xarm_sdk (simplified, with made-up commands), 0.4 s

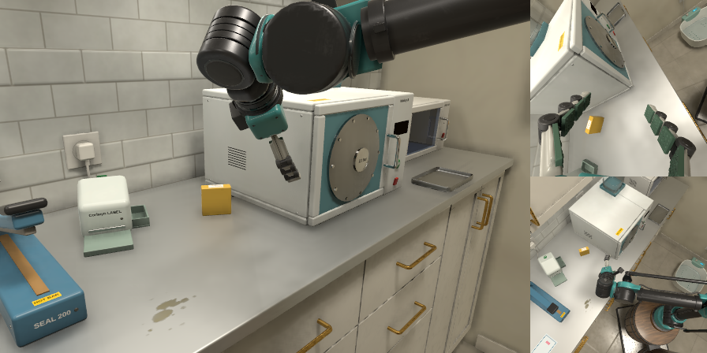R 564 325 1111, 69 -30 -66, -72 -21 -66, 98. Camera -101 358 1274, 95 0 -31, 1 -100 2
arm.set_servo_cartesian([564.4, 324.6, 1110.9, -135.0, -21.5, -93.6])
arm.set_gripper_position(718)

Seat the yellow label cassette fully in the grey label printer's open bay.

arm.set_servo_cartesian([584.0, 370.5, 1091.6, -137.6, -7.4, -102.5])
